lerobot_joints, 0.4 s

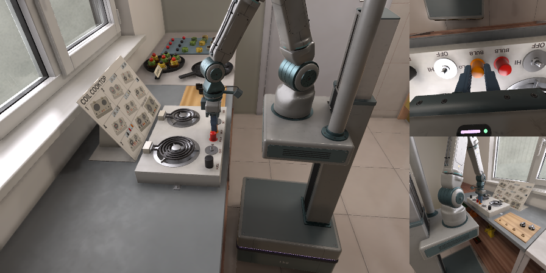R joints -33 15 -4 136 2 29 23, 353 163 82, 0 0 -100, -6 100 0, 22. Torso joints 484. Base. Camera 214 989 668, 17 -78 -60, -98 -18 -4
{"j1.pos": -32.9, "j2.pos": 14.6, "j3.pos": -4.3, "j4.pos": 136.2, "j5.pos": 2.2, "j6.pos": 29.3, "j7.pos": 23.5, "grip.pos": 20, "t1.pos": 483.6, "forward.pos": 0.0, "left.pos": 0.0, "turn_left.pos": 0.0}

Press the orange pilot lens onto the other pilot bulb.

{"j1.pos": -32.7, "j2.pos": 16.2, "j3.pos": -4.1, "j4.pos": 136.4, "j5.pos": 2.5, "j6.pos": 27.6, "j7.pos": 23.3, "grip.pos": 15, "t1.pos": 482.9, "forward.pos": 0.0, "left.pos": 0.0, "turn_left.pos": 0.0}
